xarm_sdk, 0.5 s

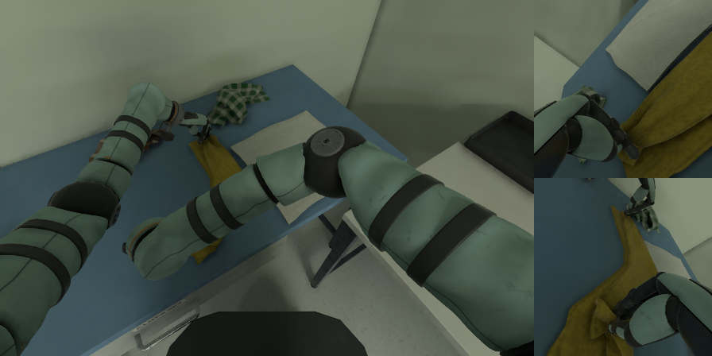R 356 151 823, 0 -1 -100, 97 -25 0, 0, tips 13 35 103, 18 46 105, 7 45 105. L 653 194 823, 0 -1 -100, -59 81 -1, 0, tips 7 -47 100, 16 -26 97, 2 -49 109. Base. Head 0 48. Camera 134 2 1364, 57 0 -82, 0 -100 0
right.set_servo_cartesian([356.4, 151.4, 822.7, 180.0, 0.8, 75.6])
right.set_gripper_position(0)
right.move_thumb(13.5, 34.7, 103.1)
right.move_index(18.1, 46.4, 105.1)
right.move_middle(7.5, 45.2, 105.3)
left.set_servo_cartesian([652.6, 194.4, 823.2, -179.6, -0.3, -144.1])
left.set_gripper_position(0)
left.move_thumb(6.7, -46.7, 99.5)
left.move_index(15.5, -25.6, 97.4)
left.move_middle(1.9, -49.5, 109.1)
base.move(0.0, 0.0, 0.0)
head.move(0.0, 48.1)

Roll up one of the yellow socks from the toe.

right.set_servo_cartesian([355.3, 153.4, 819.6, 180.0, 0.2, 75.7])
right.move_thumb(18.4, 69.1, 80.8)
right.move_index(15.7, 21.5, 91.1)
right.move_middle(3.8, 32.4, 98.0)
left.set_servo_cartesian([651.8, 196.3, 820.4, -179.6, -0.2, -144.1])
left.set_gripper_position(6)
left.move_thumb(17.4, -72.3, 81.2)
left.move_index(13.5, -15.0, 89.3)
left.move_middle(4.9, -26.4, 96.1)
base.move(0.0, -0.1, 0.0)
